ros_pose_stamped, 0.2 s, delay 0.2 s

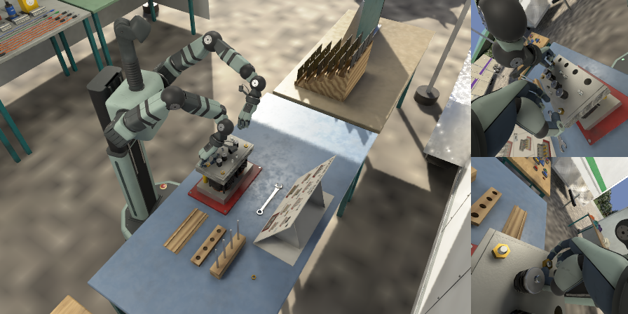R 420 -133 198, 0 0 -100, -70 -71 0, 8, tips 14 24 90, 16 54 92, 6 36 54, -8 34 49. L 522 70 281, 0 0 -100, 21 98 0, 15, tips 14 -20 91, 14 -58 91, 5 -37 63, -8 -34 55. Base. Camera 885 -1115 1428, -22 64 -74, 95 31 -1
right_pose: {position: {x: 0.4197, y: -0.1327, z: 0.1984}, orientation: {x: 0.926, y: -0.378, z: -0.001, w: 0.001}}
right_gripper: {position: 0.0083}
right_thumb: {thumb_x: 0.0142, thumb_y: 0.0244, thumb_z: 0.0899}
right_index: {index_x: 0.0161, index_y: 0.0542, index_z: 0.0915}
right_middle: {middle_x: 0.0056, middle_y: 0.0363, middle_z: 0.0541}
right_ring: {ring_x: -0.0081, ring_y: 0.0337, ring_z: 0.0489}
left_pose: {position: {x: 0.5223, y: 0.0699, z: 0.2813}, orientation: {x: 0.106, y: 0.994, z: -0.001, w: 0.002}}
left_gripper: {position: 0.0146}
left_thumb: {thumb_x: 0.0141, thumb_y: -0.0203, thumb_z: 0.0907}
left_index: {index_x: 0.0141, index_y: -0.0585, index_z: 0.0915}
left_middle: {middle_x: 0.0052, middle_y: -0.0365, middle_z: 0.0625}
left_ring: {ring_x: -0.0083, ring_y: -0.0340, ring_z: 0.0552}
base: {forward: 0.0000, left: 0.0000, turn_left: 0.000}

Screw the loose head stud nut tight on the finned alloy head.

right_pose: {position: {x: 0.4199, y: -0.1331, z: 0.1978}, orientation: {x: 0.973, y: -0.233, z: 0.000, w: -0.001}}
right_gripper: {position: 0.0104}
right_thumb: {thumb_x: 0.0142, thumb_y: 0.0231, thumb_z: 0.0900}
right_index: {index_x: 0.0162, index_y: 0.0558, index_z: 0.0913}
right_middle: {middle_x: 0.0056, middle_y: 0.0363, middle_z: 0.0576}
right_ring: {ring_x: -0.0082, ring_y: 0.0337, ring_z: 0.0514}
left_pose: {position: {x: 0.5227, y: 0.0696, z: 0.2809}, orientation: {x: 0.106, y: 0.994, z: -0.001, w: 0.002}}
left_gripper: {position: 0.0144}
left_thumb: {thumb_x: 0.0136, thumb_y: -0.0202, thumb_z: 0.0899}
left_index: {index_x: 0.0141, index_y: -0.0585, index_z: 0.0921}
left_middle: {middle_x: 0.0052, middle_y: -0.0366, middle_z: 0.0627}
left_ring: {ring_x: -0.0083, ring_y: -0.0340, ring_z: 0.0546}
